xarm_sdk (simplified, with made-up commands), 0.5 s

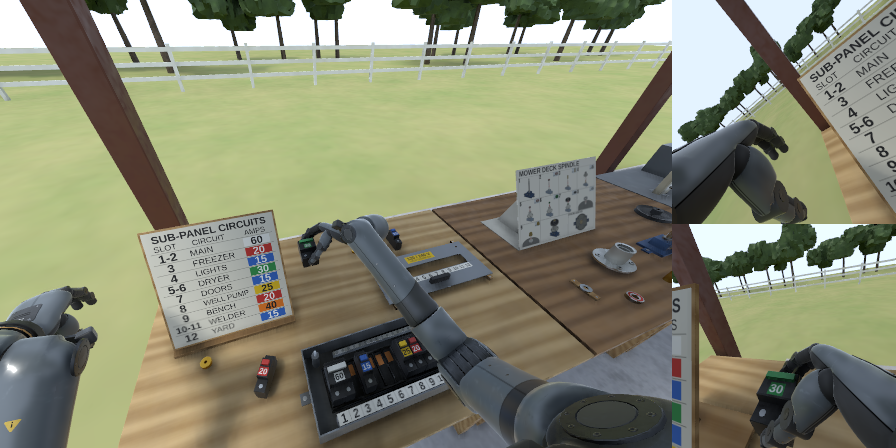R 674 -111 130, 0 71 -71, 100 1 1, 71, tips 16 2 125, 27 89 125, 6 89 125, -13 42 57. L 522 360 211, 33 11 -94, -91 -24 -35, 69, tips 17 -4 124, 27 -89 125, 6 -89 124, -13 -40 67. Base. Camera 133 -26 646, 76 -24 -61, -30 -95 0
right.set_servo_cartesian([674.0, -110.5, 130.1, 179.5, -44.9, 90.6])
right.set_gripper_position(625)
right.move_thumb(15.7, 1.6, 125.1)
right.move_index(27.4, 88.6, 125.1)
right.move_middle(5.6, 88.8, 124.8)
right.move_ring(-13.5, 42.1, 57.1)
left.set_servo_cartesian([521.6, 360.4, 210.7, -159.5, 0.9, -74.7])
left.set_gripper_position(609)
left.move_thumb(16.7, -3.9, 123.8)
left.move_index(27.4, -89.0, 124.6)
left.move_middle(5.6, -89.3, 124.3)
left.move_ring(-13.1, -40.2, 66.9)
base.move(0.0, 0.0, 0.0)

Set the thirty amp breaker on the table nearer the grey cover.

right.set_servo_cartesian([609.1, -145.0, 95.3, 179.5, -44.9, 90.6])
right.set_gripper_position(490)
right.move_thumb(19.1, 29.7, 124.6)
right.move_index(26.5, 72.6, 124.3)
right.move_middle(5.6, 72.0, 121.9)
right.move_ring(-13.5, 43.0, 56.1)
left.set_servo_cartesian([521.3, 360.6, 210.8, -159.5, 0.9, -74.7])
left.set_gripper_position(606)
left.move_thumb(16.8, -3.9, 123.8)
left.move_index(27.2, -88.9, 124.6)
left.move_middle(5.6, -89.5, 124.4)
left.move_ring(-13.1, -40.2, 67.0)
base.move(-0.1, 0.0, 0.0)
